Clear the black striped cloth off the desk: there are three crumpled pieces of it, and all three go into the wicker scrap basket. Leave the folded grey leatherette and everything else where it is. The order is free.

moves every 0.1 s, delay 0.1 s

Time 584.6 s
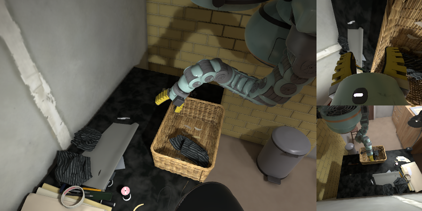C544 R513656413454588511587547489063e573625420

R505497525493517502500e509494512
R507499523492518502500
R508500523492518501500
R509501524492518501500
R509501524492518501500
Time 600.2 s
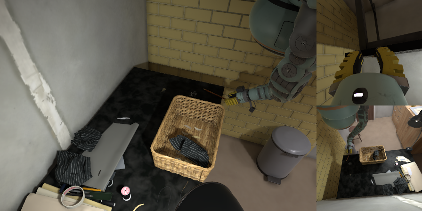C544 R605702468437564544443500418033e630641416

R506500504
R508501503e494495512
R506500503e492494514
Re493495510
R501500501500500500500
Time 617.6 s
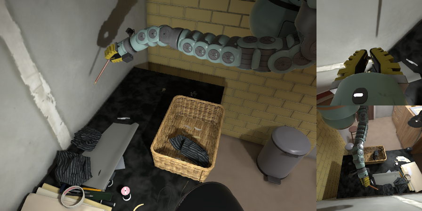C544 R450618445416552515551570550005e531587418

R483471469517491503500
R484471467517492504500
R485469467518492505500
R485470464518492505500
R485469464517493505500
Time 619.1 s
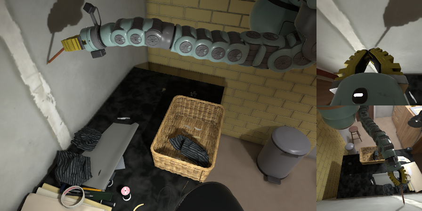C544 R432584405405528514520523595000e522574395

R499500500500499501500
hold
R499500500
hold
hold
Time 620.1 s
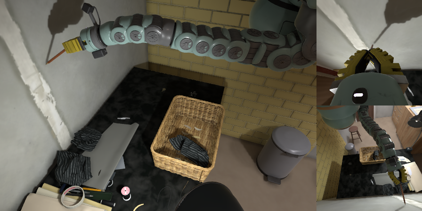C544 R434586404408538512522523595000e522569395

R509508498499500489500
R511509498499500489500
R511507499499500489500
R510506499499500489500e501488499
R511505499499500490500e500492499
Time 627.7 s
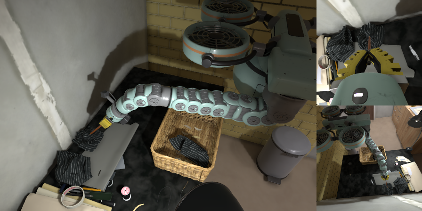C544 R447670399435576507529516594000e522631394

R500500501
R500500501
hold
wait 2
R500499500
R500495500e500497500
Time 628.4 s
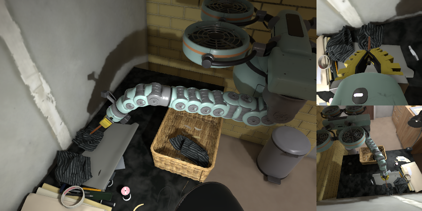C544 R447670399436576507529516594000e522630394

R500490500e500491500
R499484500e500485500
R500481500e500481500
R500476500e500476501
R500471501e500471501
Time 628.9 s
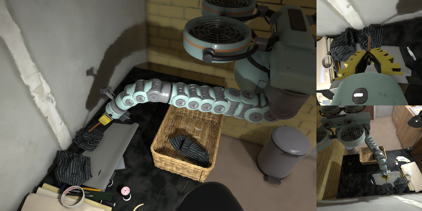C544 R447663399435576507529516594000e522623394

R500471500e500471500
R500473499e500473500
R500476500e500475500
R500475501e500475500
R500478500e500478500
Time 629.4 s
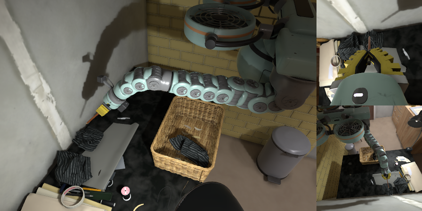C544 R447649399436576507529516594000e522609394

R500480500e500480500
R500481500e500481501
R500477500e500478501
R499476500e500477500
R500476500e500476500
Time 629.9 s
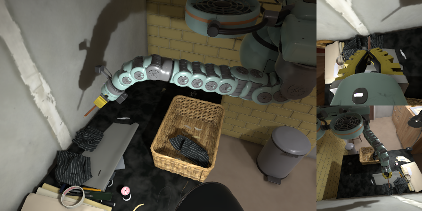C544 R447638399435576507529516594000e522598394

R500475500e500475500
R500475501e500475501
R500475500e500474500
R500477499e500476500
R500477500e500476501
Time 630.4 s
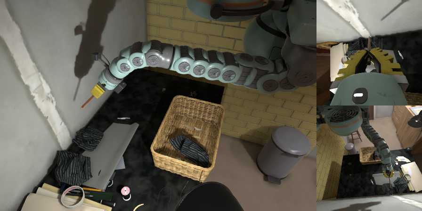C544 R447626399436576507529516594000e522586394

R500476500e500476501
R500474501e500475501
R500475500e500475500
R500478499e500477500
R500481499e500481500
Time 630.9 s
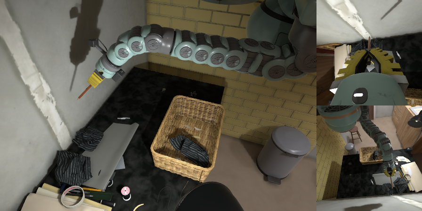C544 R447614399436576507529516594000e522573394

R500485500e500485500
R500490500e500490500
Re500495500
hold
hold
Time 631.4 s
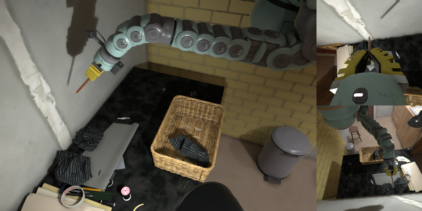C544 R447608399436576507529516594000e522569394

hold
R503504511498504502500
R507509521495508503500
R511515530492511503500e514511528
R511515532491512504500
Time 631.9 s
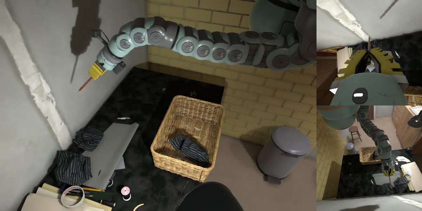C544 R449611405434575508537523590000e525576399

R514515539490515504500
R516519540487516505500
R515518540488516505500
R514518540489516505500
R514517538489516505500
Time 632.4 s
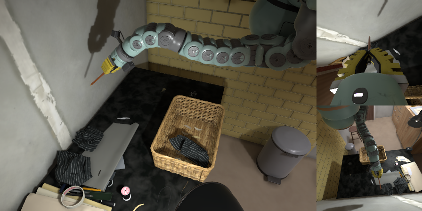C544 R457619424431571512556542572000e532589410

R514518537488516504500
R514516536489516505500
R515518535489515505500
R517518534489515506500
R521517534488515506500
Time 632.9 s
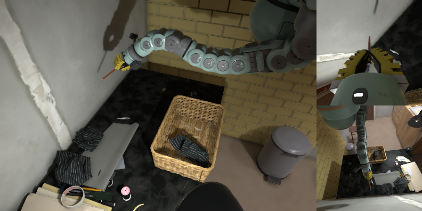C544 R464628442429568518567559545000e539600417

R525518532488515506500
R529518530488515506500
R532518529488515507500
R534518528488514506500
R535518526488514506500
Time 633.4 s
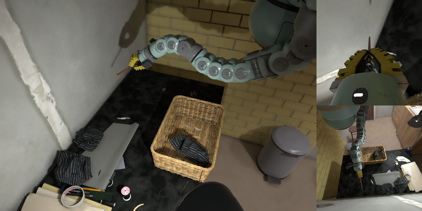C544 R480637457427564523568573513000e550612422

R536518524488514506500
R538518523488515506500
R538518521488515506500
R536516519488515506500
R535516518488514506500e528516506
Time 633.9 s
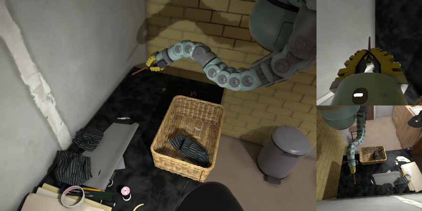C544 R498645468427562529558579480000e563623423

R535516517488514507500e532517508
R536515516488513508500e535516509
R537516514487512508500e535515506
R539515514487512508500e536513506
R540514513487513508500e538512504
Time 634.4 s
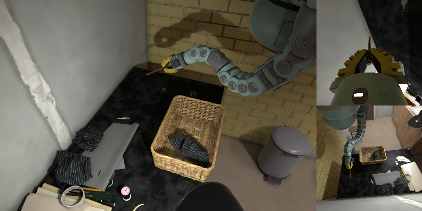C544 R517653475426559532540578452000e580630427

R542514511487513508500e541510502
R542513510487512509500e539508501
R543513509487512509500e540506500
R544515507487512509500e541505498
R544514505487512508500e539503496
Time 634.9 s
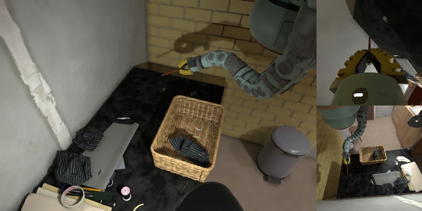C544 R539660480425555536516568429000e600634427

R543514504487513508500e537502494
R542514502487513509500e534502491
R541515499487512509500e532502490
R540514497487512509500e530501488
R539515495487511509500e528502487
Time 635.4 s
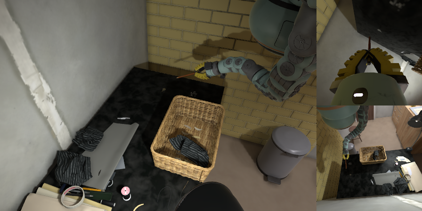C544 R560667480425553540489550414000e617635422

R538514494487511510500e526502487
R538515494487510511500e524503488
R539516493487510511500e522503488
R540516492487510511500e520502488
R540516492486510510500e518502489
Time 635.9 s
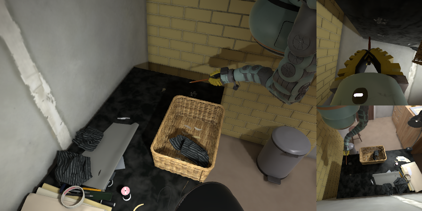C544 R580675476424548543466526410000e629637416

R539515491486510510500e517502490
R539516489486510510500e516501491
R537515489488510510500e514501492
R524510492492506506500
hold
